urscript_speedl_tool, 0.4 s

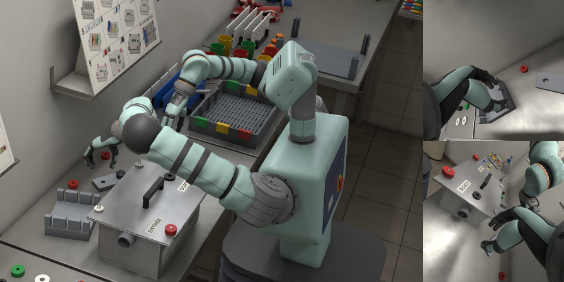R 3 1058 1737, 0 100 0, -59 0 -81, 35, tips 12 16 104, 20 63 105, 5 63 105. L -185 1111 1619, 1 100 -1, 100 -1 4, 39, tips 13 -14 104, 20 -65 105, 5 -65 105. Base. Camera 1256, 6 53 85, 99 -11 0

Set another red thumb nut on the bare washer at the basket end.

speedl(in_tool([0.000, -0.001, 0.000, 0.00, 0.00, 0.00]), a=5) # right
rq_move(145) # right
set_thumb([0.000, 0.000, 0.000]) # right
set_index([0.000, 0.000, 0.000]) # right
set_middle([0.000, 0.000, 0.000]) # right
speedl(in_tool([0.155, -0.164, 0.163, 0.01, 0.00, 0.11]), a=5) # left
rq_move(131) # left
set_thumb([0.000, 0.000, 0.000]) # left
set_index([0.000, 0.000, 0.000]) # left
set_middle([0.000, 0.000, 0.000]) # left
set_base([0.000, 0.000, 0.000])
